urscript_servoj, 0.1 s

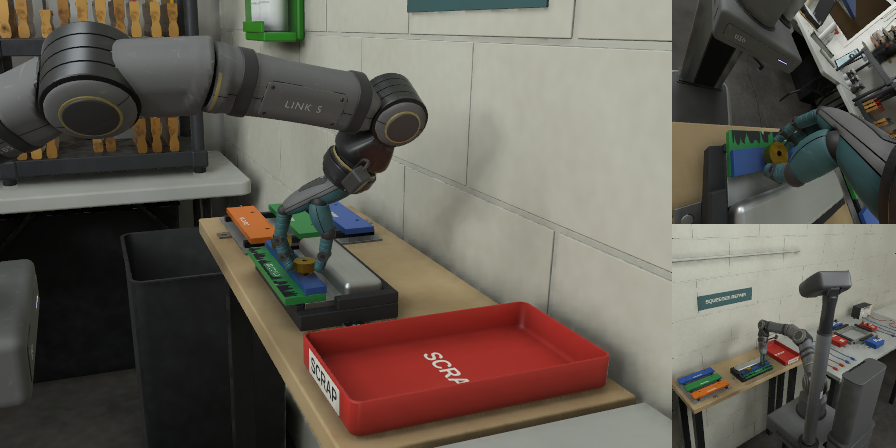R joints 38 62 51 56 -16 102 -130, 495 -65 63, 1 0 -100, -69 73 0, 24, tips 12 21 104, 21 57 105, 5 57 105. Torso joints 526. Base. Camera 245 -834 342, 34 90 -27, 94 -35 0
servoj([0.6664, 1.0838, 0.8934, 0.9833, -0.2873, 1.7848, -2.2732])
rq_move(180)
set_thumb([0.012, 0.021, 0.104])
set_index([0.021, 0.057, 0.105])
set_middle([0.005, 0.057, 0.105])
set_torso([0.526])
set_base([0.000, 0.000, 0.0000])

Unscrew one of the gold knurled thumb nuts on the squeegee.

servoj([0.8781, 0.9290, 0.8935, 1.2914, -0.0737, 1.4002, -1.8823])
rq_move(165)
set_thumb([0.012, 0.018, 0.104])
set_index([0.021, 0.061, 0.105])
set_middle([0.005, 0.062, 0.105])
